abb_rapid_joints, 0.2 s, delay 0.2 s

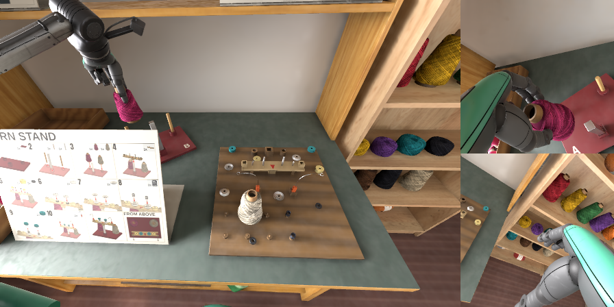R joints 46 91 11 118 97 -102 29, 352 -371 436, 0 1 -100, 100 0 0, 96, tips 15 -12 123, 21 106 124, 4 106 125, -13 107 122, -28 104 102. L joints 96 69 -76 92 57 -89 64, 558 443 263, -1 0 -100, -72 -69 0, 43, tips 15 -16 124, 24 -74 125, 6 -75 125, -10 -43 56, -22 -42 51. Torso joints 270. Base. Head 12 39. Camera 126 18 508, 70 17 -70, 21 -98 -2
T_ROB_R: MoveAbsJ [45.5,90.9,10.8,117.5,97.5,-101.7,28.6], vmax, fine, tool0;
T_ROB_R: g_MoveTo 96.0;
T_ROB_R: Set_thumb [14.9,-12.1,123.0];
T_ROB_R: Set_index [21.1,105.7,124.2];
T_ROB_R: Set_middle [4.0,106.4,125.3];
T_ROB_R: Set_ring [-12.5,106.7,121.6];
T_ROB_R: Set_little [-28.1,104.4,102.2];
T_ROB_L: MoveAbsJ [95.8,68.6,-75.8,92.4,56.8,-89.1,63.8], vmax, fine, tool0;
T_ROB_L: g_MoveTo 43.4;
T_ROB_L: Set_thumb [14.5,-15.8,124.5];
T_ROB_L: Set_index [24.4,-73.7,125.5];
T_ROB_L: Set_middle [6.2,-74.6,125.5];
T_ROB_L: Set_ring [-10.2,-42.6,56.0];
T_ROB_L: Set_little [-22.1,-42.1,50.9];
Set_torso [270.0];
Set_base [0.0,0.0,0.0];
Set_head [12.3,38.7];

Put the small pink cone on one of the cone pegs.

T_ROB_R: MoveAbsJ [45.7,90.1,10.9,117.6,96.9,-102.3,28.7], vmax, fine, tool0;
T_ROB_R: Set_thumb [14.9,-12.0,123.1];
T_ROB_R: Set_index [21.1,105.6,124.2];
T_ROB_R: Set_ring [-12.6,106.7,121.6];
T_ROB_L: MoveAbsJ [93.3,68.7,-78.5,80.9,56.3,-78.8,58.0], vmax, fine, tool0;
T_ROB_L: g_MoveTo 28.6;
T_ROB_L: Set_thumb [15.9,-30.8,122.4];
T_ROB_L: Set_index [23.6,-67.1,124.5];
T_ROB_L: Set_middle [6.0,-66.8,123.4];
T_ROB_L: Set_ring [-10.6,-42.1,55.9];
T_ROB_L: Set_little [-21.7,-42.1,50.8];
Set_torso [270.9];
Set_base [0.1,-0.1,0.0];
Set_head [12.4,38.7];
